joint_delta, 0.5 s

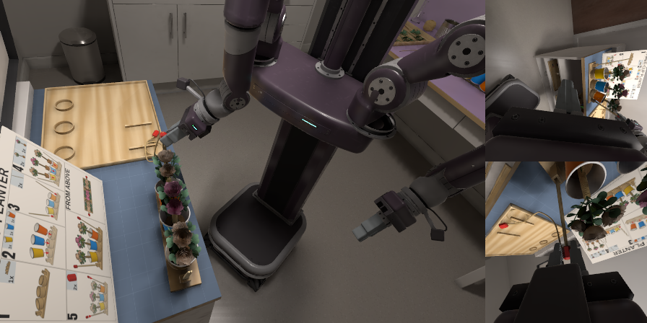R joints -25 34 24 130 61 -49 -154, 392 -196 211, 53 -49 -70, 79 58 20, 18. L joints 78 32 38 124 91 44 50, 244 327 180, 64 -31 -70, 45 -59 67, 0. Torso joints 770. Base. Camera 729 242 762, -58 -34 -75, -64 76 15

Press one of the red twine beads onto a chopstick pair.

R514482500514482511501482 L500500499501499500502500 B500500500
